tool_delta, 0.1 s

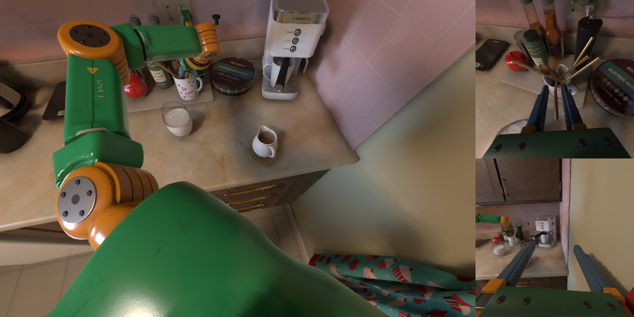R 379 185 10, -18 7 98, 98 13 17, 80. L -170 362 519, -46 69 56, 82 7 57, 24. Camera 511, 0 88 47, 100 0 0

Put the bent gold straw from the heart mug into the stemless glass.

R500500500500500500500 L501500516499500500500
